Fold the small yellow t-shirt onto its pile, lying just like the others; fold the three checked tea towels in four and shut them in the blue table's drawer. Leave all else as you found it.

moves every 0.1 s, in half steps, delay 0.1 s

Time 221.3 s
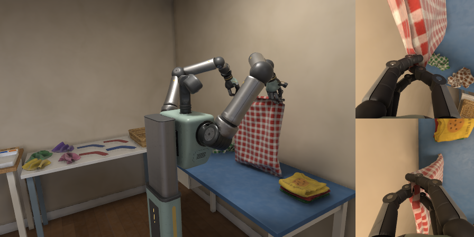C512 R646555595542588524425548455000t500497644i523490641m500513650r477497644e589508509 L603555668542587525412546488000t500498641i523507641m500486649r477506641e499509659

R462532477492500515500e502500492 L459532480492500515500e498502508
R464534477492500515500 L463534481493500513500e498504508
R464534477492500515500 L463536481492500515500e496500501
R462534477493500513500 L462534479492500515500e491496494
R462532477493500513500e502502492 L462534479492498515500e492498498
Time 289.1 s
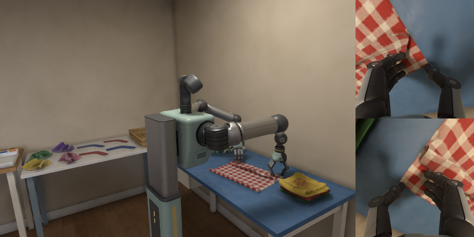C512 R654673604495600501401495516041t500470645i523529647m500528647r477529647e624575542 L607673672500600495502505600040t500530645i523472647m500472646r477472647e538568678

hold
L498498500
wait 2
L499500498500498500500
R494500499 L499502496500496500500
R494508499 L501508494500492500500
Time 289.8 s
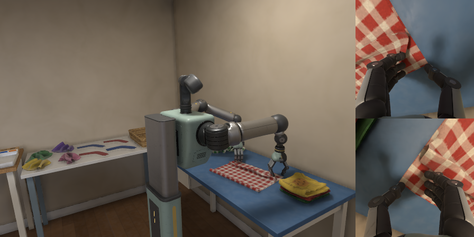C512 R654673604495600500401495516041t500470645i523529647m500528647r477529647e624575542 L607673671500600495501505600040t500530645i523472647m500472646r477472647e539569678

R494516499 L501514494500490500500
R496516499 L499516496500492500500
R496514499 L499514498
hold
hold
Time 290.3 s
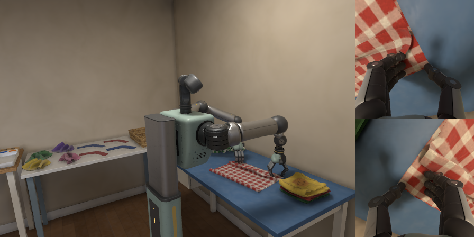C512 R653676604496600501401496516041t500470645i523529647m500528647r477529647e624577542 L607676671500600495495505600040t500530645i523472647m500472646r477472647e539571678

hold
Rt500501500i500498500m500498500r500498500 Lt500499500i500502500m500501500r500502500
Rt500503500 Lt500498500
Rt500509498i500495499m500495499r500495499 Lt500491498i500505499m500505499r500505499
Rt500516496i500492498m500492498r500492498 Lt500485496i500508498m500508498r500508498
Rt500520494i500490497m500490497r500490497 Lt500481494i500510497m500510497r500510497
Rt500518495i500490498m500490498r500490498 Lt500483495i500510498m500510498r500509498
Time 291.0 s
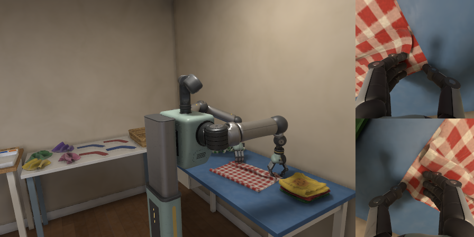C512 R653677604496600501401496516026t500479643i523523646m500522645r477523645e624577542 L608676671500600495495505600025t500521642i523478645m500478645r477479645e540571678

Rt500510497 Lt500491498m500506499
Rt500501501i500497501m500497501 Lt500499502i500503501m500503501r500503501
Rt500497502r500498501 Lt500503503i500500501
Rt500494503i500501501m500502501r500500501 Lt500505503i500498501m500499501r500499501
Rt500491504i500504502m500504502r500503502 Lt500509503i500496501m500496501r500496501
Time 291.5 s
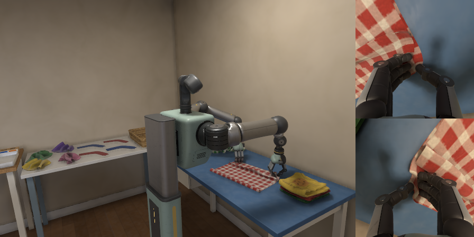C512 R653677604495600501401495516009t500488641i523515645m500515645r477516645e624577542 L607677671500600495495505600009t500512641i523485645m500485645r477485645e539571678

Rt500489504i500506502m500506502r500505502 Lt500511504i500494502m500494502r500494502
Rm500506502 Lt500511504
Rt500492502i500506501m500506501r500505501 Lt500510503r500495501
R499504498t500495502i500502500m500502500r500502501 Lt500506502i500501500m500501500r500500501
Rt500495502i500501500m500501500 Lt500505502r500501500
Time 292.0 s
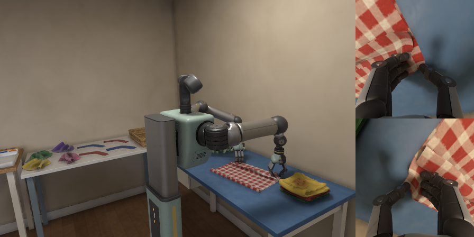C512 R653676604495600501401495516023t500481644i523521647m500521647r477521647e624577542 L607676670500600495496505600021t500519644i523481647m500480647r477480647e539571678

Rt500499501i500498500m500499500r500499500 Lt500501501
Rt500503499i500496499m500496499r500497499 Lt500497500i500503499m500503499r500503499
Rt500508497i500494498m500494498r500495498 Lt500493498i500504498m500504498r500505498
Rt500515494i500491497m500491497r500491497 Lt500488496i500507498m500507498r500508498
Rt500518493i500490497m500490497r500490497 Lt500485494i500508497m500508497r500509497
Rt500515494i500491498m500491498r500491498 Lt500484493i500509497m500509497r500509497
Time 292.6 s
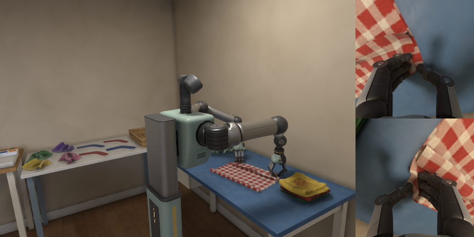C512 R653677604495600501401495516003t500492639i523513644m500513644r477514644e624577542 L608677671500600495496505600004t500509641i523487644m500487644r477486645e539571678

Rt500511496i500493498m500493498r500492498 Lt500489495i500507498m500507498r500508497
Rt500509496i500494498m500492498r500492498 Lt500492497i500506499m500506499r500507498
Rt500510496i500495499m500491498 Lm500507499r500504500
Rt500510495r500493498 Lt500493497i500504500m500508498r500504500
Rt500511495i500496500m500490498 Lt500492497i500504500m500509498r500503500
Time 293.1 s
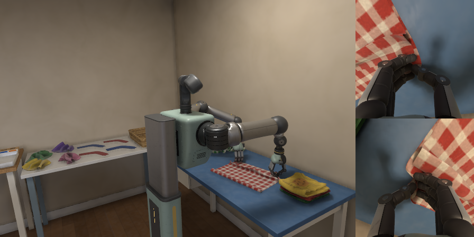C512 R653677604495600501401495516000t500495640i523506643m500513645r477508643e624577542 L607677671500600495495505600000t500501638i523496643m500489645r477496643e539571678

Ri500496499m500489497 Lt500491496m500510497r500504499
Rt500512494r500494498 Lt500491496i500503499m500511497
Ri500496498m500488496r500493498 Lt500490495i500503499m500512496r500503499
Li500503499
Rt500513493 Lm500513496r500502500
Ri500497499 Lt500490495r500502500
Li500501500
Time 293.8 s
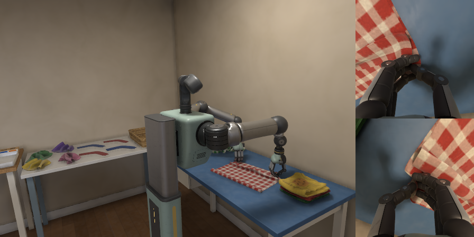C512 R653677604495600501401495516000t500495640i523503643m500513645r477508644e624577542 L607676671500600495495505600000t500499639i523501641m500489646r477501642e539571678

Rm500487496 Li500501500m500514495
R497498497r500493497 L499496498t500489494i500502500r500502500
R496490499i500497499 L497488497m500515495
R496474499 L497474495
R492456500t500514493 L497458495t500489494i500501500m500517494r500501500
R490444500m500486495r500494498 L495444495i500501500r500501500
R492438500i500499500e496464499 L493438494i500501500r500501500
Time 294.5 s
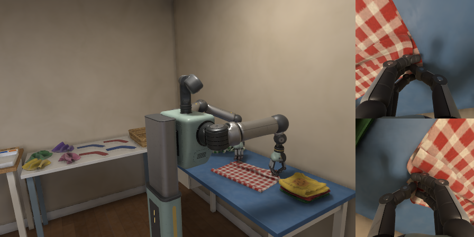C512 R652670604495600501401495516000t500496641i523500642m500513646r477506644e624573540 L607670670500600495496505600000t500498640i523503641m500488647r477503642e537566679

R492438500t500514492m500485495r500493498e491450502 L495438495t500488493i500502500m500518493r500502500
R492442500i500499500e489450504 L495442497
R494464501i500499500 L497464497
R498486500t500515492i500499500m500484494r500493497 Li500501500m500519493
Ri500499500 Lt500492496i500499501m500517494r500499501
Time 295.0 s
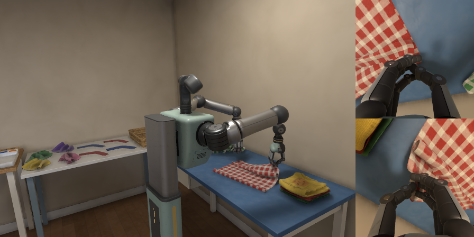C512 R651657604495600501401495516000t500496641i523499642m500514647r477505644e623563540 L606657669500600495495505600000t500497640i523505641m500488648r477505642e535560679

R498500500i500499500 Lt500498499i500496502m500513496r500496502
L497498497t500503501i500493503m500510497r500493503
R497496497t500515491i500499500m500483494r500493497 Lt500506502i500492504m500507498r500492503
R497492497 L496494501500502498500t500507502i500493503m500505498r500493503
R494484501502500499500 L493494504499504498500t500507502i500495502m500503499r500495502
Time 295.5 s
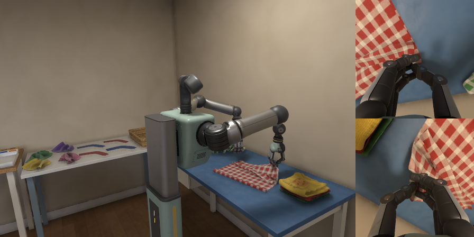C512 R651657604495600500401495516000t500496642i523498642m500514647r477505644e623563540 L606657669500600495496505600000t500503642i523498645m500490648r477498645e535560679

R489472502503500497500 L487490511497506497500t500510502i500492501m500498499r500493501
R487458503503498495500 L482486516495510495500t500506502i500496501m500500499r500496501
R484446507506498493500r500492497 L479482520496514493500t500507501i500494501m500496500r500494501
R482438506506498491500e489452487 L475480521494516492500t500503500i500497500m500498500r500497500
R482436506506500493500e486448491 L475480521494516492500t500505500i500494500m500496500r500495500
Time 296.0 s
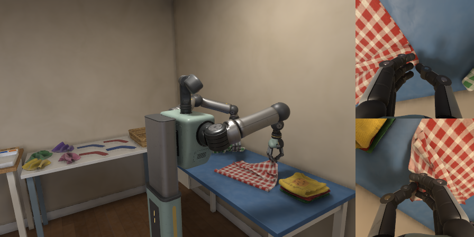C512 R648646606500600505401500515000t500496642i523498642m500514647r477505644e622555535 L602653674504599490507509599007t500513645i523490647m500488647r477490647e527558684

R482434506506500493500t500516491 L475480521494516492500t500501500i500498500m500499500r500498500
R482438506506498493500i500499500 L477482517494516492500t500504500i500496500m500496499r500496500
R482438506506498493500 L480482514494516492500t500501500i500498500m500499499r500498500
R482436506506498491500e481456495 L479482511494516492500t500505501i500495500m500496500r500495500
R483436504504498491500m500482494e475448494 L479482511494518490500t500507500i500493500m500493500r500492500
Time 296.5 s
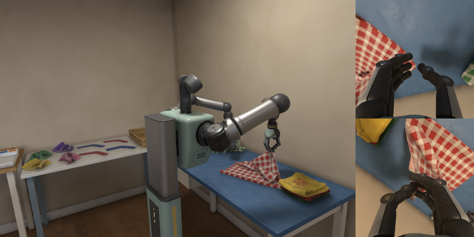C512 R644630608506599510401505514000t500496642i523497642m500514647r477505644e618544530 L597649678509598484521514597013t500516645i523486647m500486646r477486647e516556690

R480436506504498491500e476456496 L477482511493518488500t500510500i500490500m500490500r500490500
R482436506502498490500m500482493 L477482509491518486500t500512500i500489500m500489500r500489500
R484436507503498488500m500482493r500492497 L477484509489520485500t500513500i500488500m500488500r500488500
R484436507503498488500i500499500e469454499 L477484509489520485500t500511500i500490500m500490500r500490500
R483438504505498489500e466452498 L476484505489520485500t500507500
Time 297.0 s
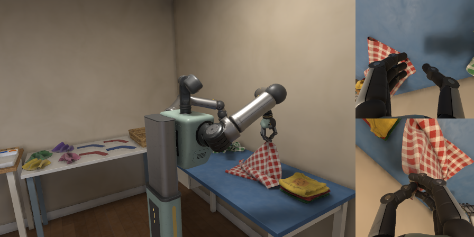C512 R640613610516598513402515512000t500496642i523497642m500514648r477504645e611532528 L591645682517595474540518590040t500530645i523472647m500472647r477472647e504557695

R483436504505498489500t500517490 L476484505491518486500
R483436504503498488500 L479486503491518486500
R485434505503498488500m500481493 L482486500489520485500
R485438503502498490500r500492496e463460500 L484488498489520487500
R485436503504498491500e457454498 L486490497491518486500
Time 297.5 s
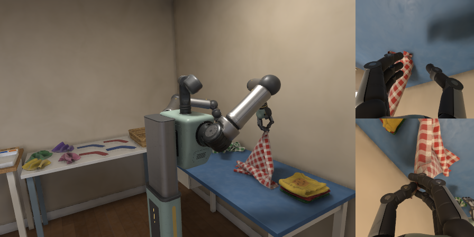C512 R636596612526595516404525511000t500496642i523496642m500514648r477504645e603521527 L586641683524589461558519579050t500534645i523467647m500467647r477467647e494559698

R484436500505498489500 L487492495492516484500
R484434500505498487500 L487492493492516482500
R485436501505498487500 L489492493492516482500
R487436501505498489500 L489494493492516482500
R488438499505496489500 L489496493492516482500
